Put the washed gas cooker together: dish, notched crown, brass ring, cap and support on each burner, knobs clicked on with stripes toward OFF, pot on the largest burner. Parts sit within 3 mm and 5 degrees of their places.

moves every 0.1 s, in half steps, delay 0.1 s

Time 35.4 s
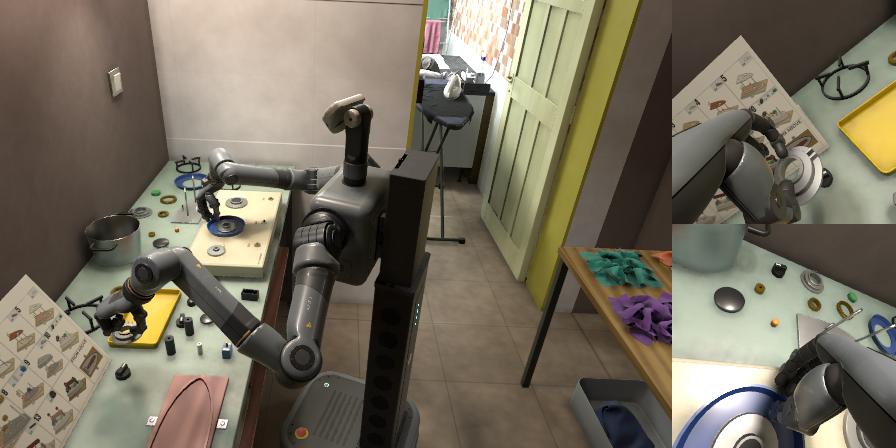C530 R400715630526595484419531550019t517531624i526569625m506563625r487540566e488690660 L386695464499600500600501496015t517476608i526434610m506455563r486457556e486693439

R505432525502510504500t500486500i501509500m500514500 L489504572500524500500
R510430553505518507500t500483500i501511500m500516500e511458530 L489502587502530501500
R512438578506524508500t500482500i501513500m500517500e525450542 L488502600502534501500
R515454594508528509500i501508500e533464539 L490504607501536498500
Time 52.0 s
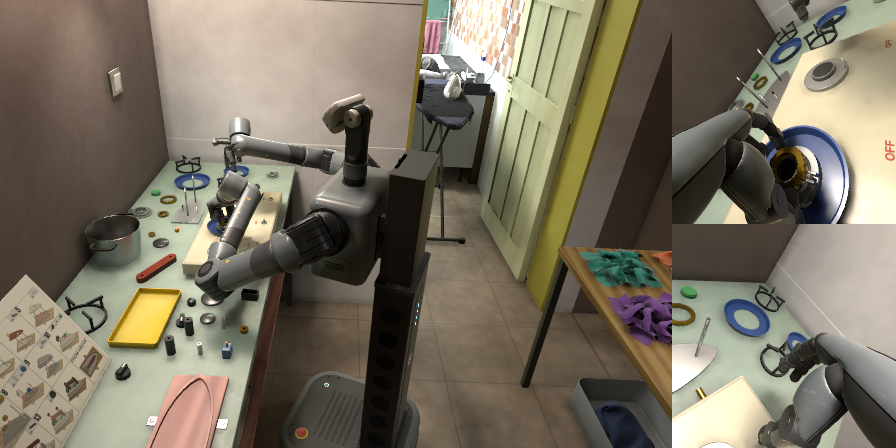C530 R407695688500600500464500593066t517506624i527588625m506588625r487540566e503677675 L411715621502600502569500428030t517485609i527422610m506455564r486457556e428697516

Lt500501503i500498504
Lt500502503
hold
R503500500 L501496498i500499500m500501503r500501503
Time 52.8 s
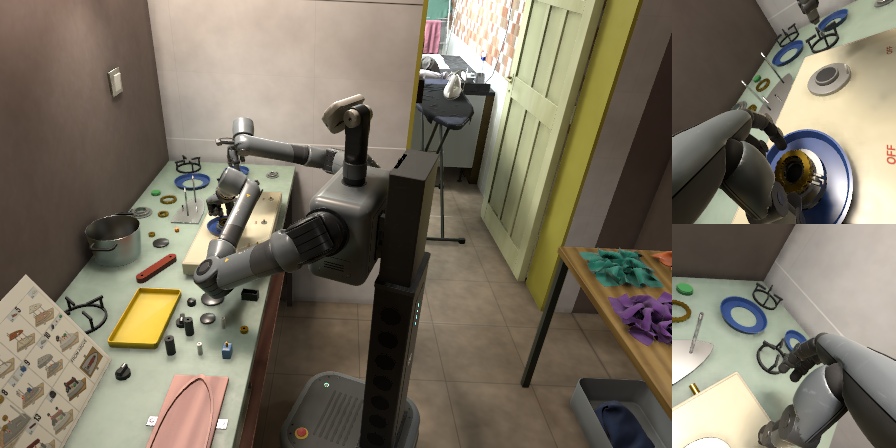C530 R411695689499600500464500593066t517506624i527588625m506588625r487540566e506677676 L411710620502600502569500428033t517487612i527420613m506456572r487459564e428696516

R582498530 L478430449499484502500t500490497i499511497
R591498535 L469440426500476500500t500490499i499510499e486482461
R594500535 L461458407500470500500t500493500i499505500
R594500535500500497500 L459472400499468502500t500496500
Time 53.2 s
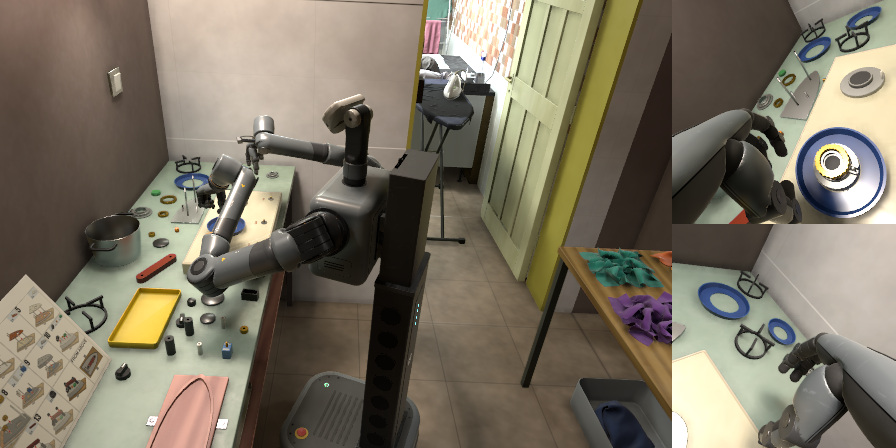C530 R430695696499600500464500593066t517506624i527588625m506588625r487540566e523676680 L405696608501600502579501439014t517475608i526433609m506456575r487460567e425692512

R594500535e599474498 L459486397497468500500t500503499i500502499m500500499r500500499
R594500535e597476491 L458494396497468500500t500505500i500502500m500500499r500499500
R592500534e592500481 L459500394497468500500t500499500m500501500r500500501
R592500534 L460502395498466499500m500500501r500500501
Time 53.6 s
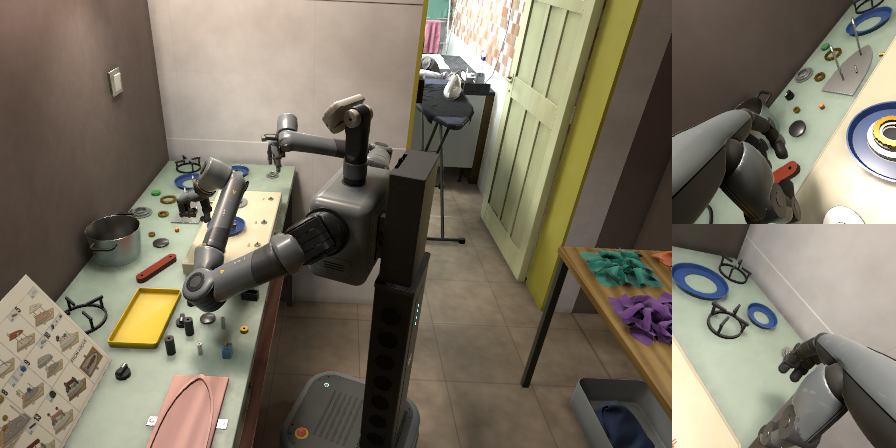C530 R450695704500600500464500593066t517506624i527588625m506588625r487540566e545671679 L396693585500600502591501459014t517476607i526435608m506456574r487460566e425693498

R595500536501500498500 L460504395498466499500t500496500e513482419
R595502539 L462506394497468500500t501498499i500503499m500500499r500500499e511462404
R598502539 L463504392497468500500t500499500i500500501m500500499e518460408
R597502538 L465504394497466500500t500499499i500502499e526474423
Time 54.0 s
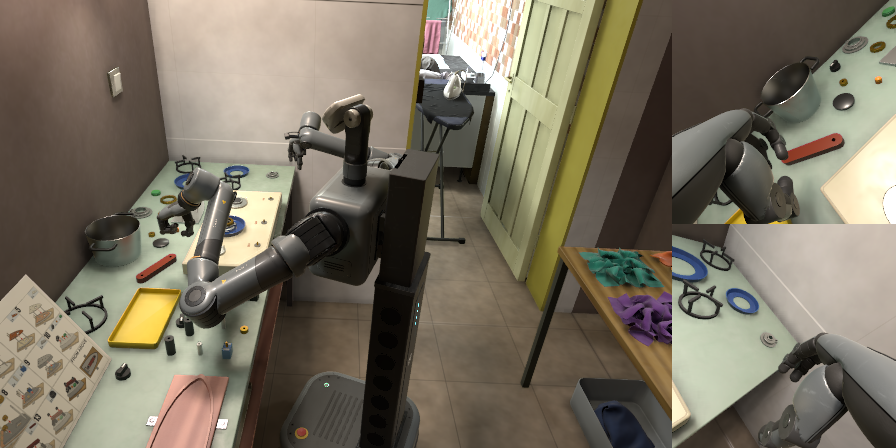C530 R470695712499600500463499593066t517506624i527588625m506588625r487540566e562679672 L388694562500600501599500483009t518472607i525437608m506456575r487460567e429690481

R586502534 L465504394497466500500t500500501i500499500m500500501e533490436
R572504530 L468506396498468499500i500499500e535498446
R553502521 L470504406498472499500e533494452
R534500513 L475502418497476500500
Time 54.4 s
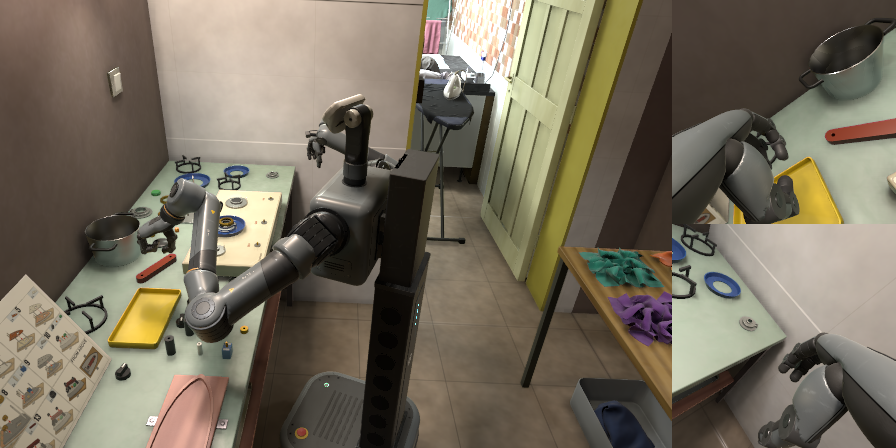C530 R488695718499600500463500593066t517506624i527588625m506588625r487540566e572686664 L381695540500600501600499507009t517472608i525436609m506456575r487460566e436686466

R516500506 L481502439497482500500
R506502502 L488504461499488502500
L494504482499494502500
hold
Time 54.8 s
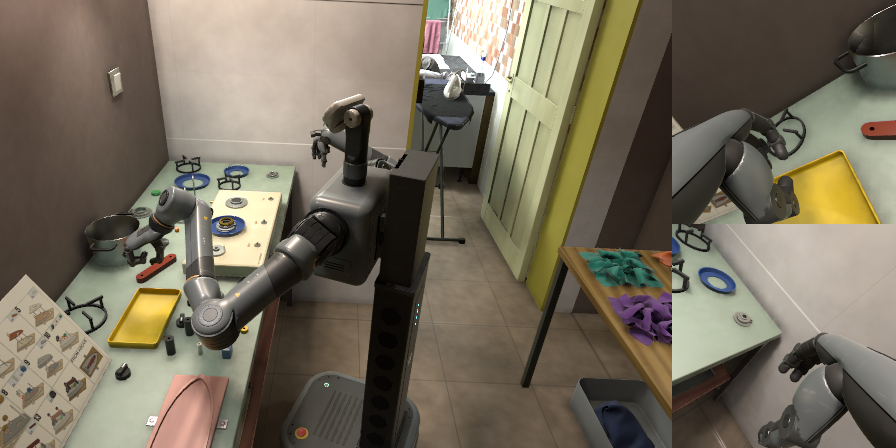C530 R491695720500600500464500593066t517506624i527588625m506588625r487540566e574687662 L377695528500600500598500519009t518472608i526436609m506456575r487460566e440685459

L500500500
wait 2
Lt499503504i500495506m500500504
Lt499513512i501483515m500497520
Lt499525515i503468515m500476541
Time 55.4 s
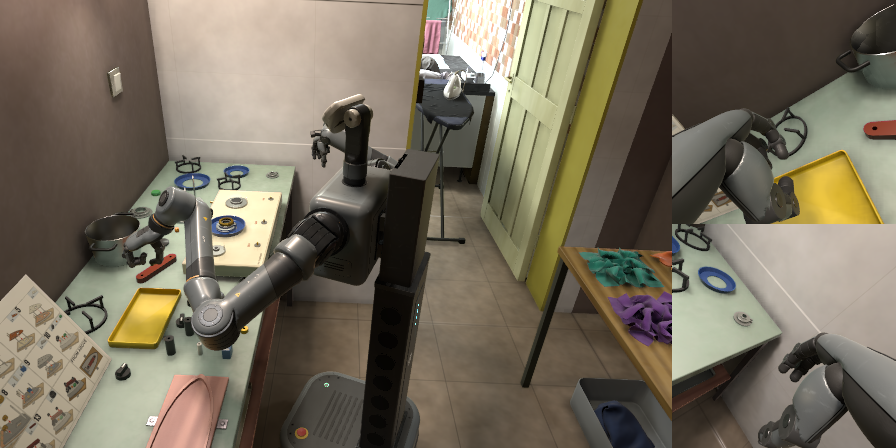C530 R491695720500600500464500593066t517506624i527588625m506588625r487540566e574687662 L377695528500600500598500519012t517473610i526433613m506457578r487460566e441685459

Lt500534510i503467508m500445543
Lt501526504i502475500m500447529
Lt501517499m500463509
Li500496499m500483500
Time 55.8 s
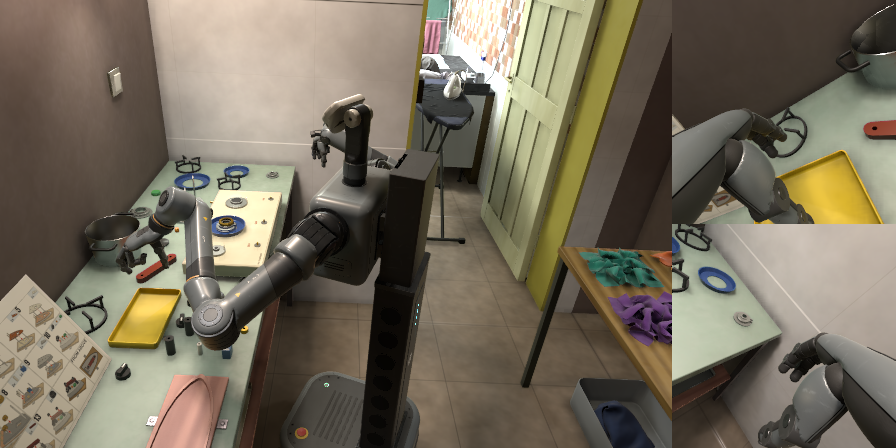C530 R491695720500600500464500593066t517506624i527588625m506588625r487540566e574687662 L377695528500600500598500519090t517507623i529396624m506406625r487460566e441685459

Lt500504499m500490500
Lm500493500
L500498500
R500492500e499490502 L500492500e500490500
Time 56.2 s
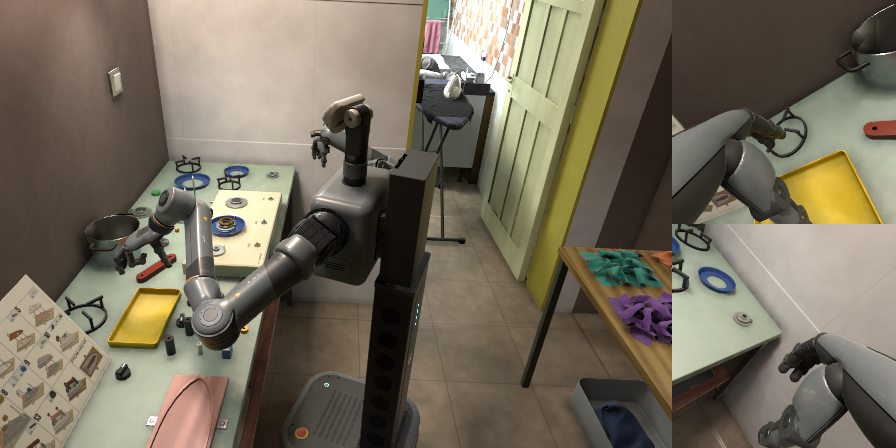C530 R491695720500600500464500593066t517506624i527588625m506588625r487540566e574687662 L377695528500600500598500519096t517513622i529394623m506393625r487460566e441685459

R500478500e499476502 L500478500e500478500
R500464500e499462502 L500464500e500464500
R500452500e499456502 L500452500e497456500
R500446500e496454505 L501448498e496454502
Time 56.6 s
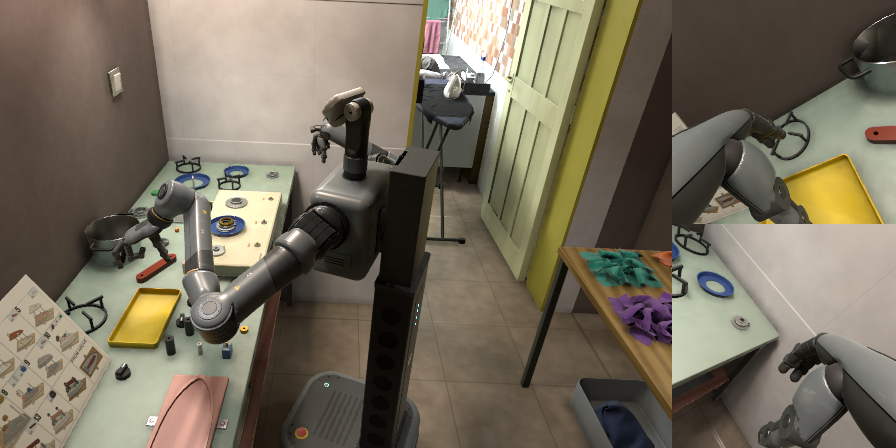C530 R491689720500600500464500593066t517506624i527588625m506588625r487540566e574683662 L377689528500600500598500519096t517513622i529394623m506393625r487460566e441681459

R500452500e497458503 L501452498e499458502
R500460500e500460500 L500460500e500460500
R501462498e501460498 L500462500e500460500
R501460498e500460500 L500460500e499460502
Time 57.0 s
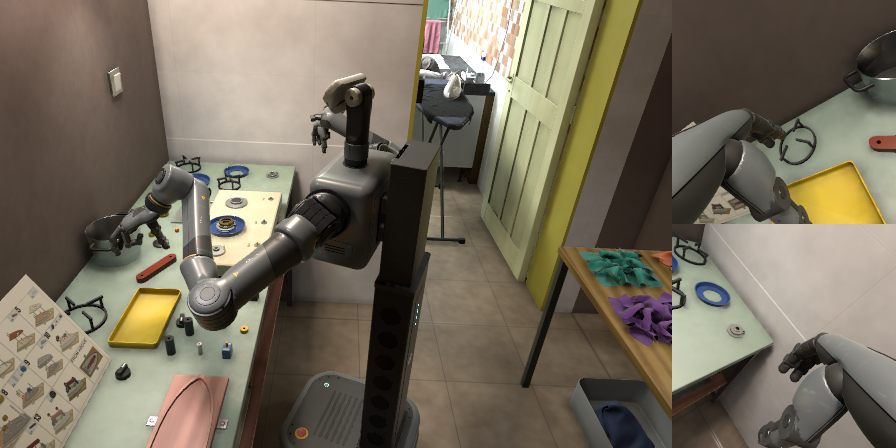C530 R491679720500600500464500593066t517506624i527588625m506588625r487540566e573673662 L377679528500600500598500519096t517513622i529394623m506393625r487460566e440671459

R500460500e499460502 L500458500e499460502
R500462500e499460502 L500462500e500460500
R500464500e500462500 L500464500e500462500
R500466500e501464498 L500468500e503464500
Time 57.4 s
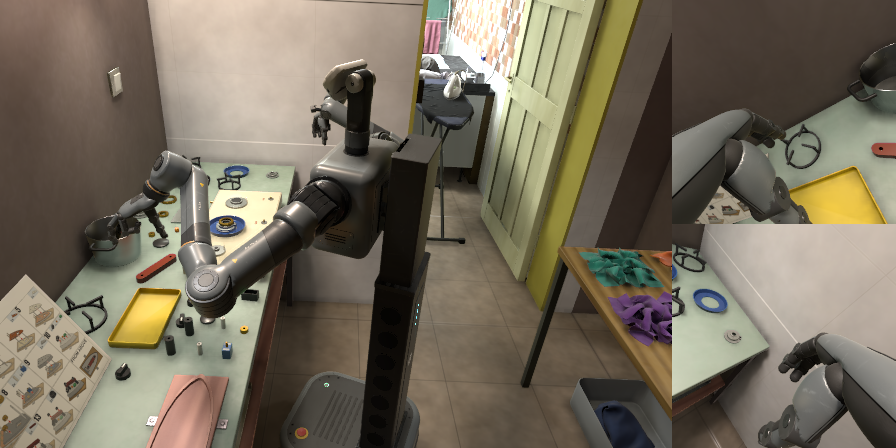C530 R491671720500600500464500593066t517506624i527588625m506588625r487540566e573665662 L377671528500600500598500519096t517513622i529394623m506393625r487460566e440663459

R500476500e503466497 L500476500e504466498
R500490500e503480497 L500488500e504480498
hold
hold
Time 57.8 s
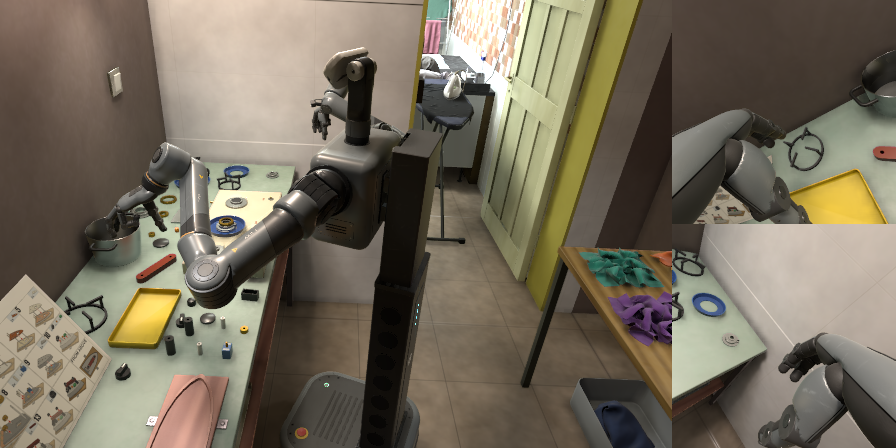C530 R491667720500600500464500593066t517506624i527588625m506588625r487540566e574658662 L377666528500600500598500519096t517513622i529394623m506393625r487460566e441656459

R500498500
hold
hold
B500500496
B500500489
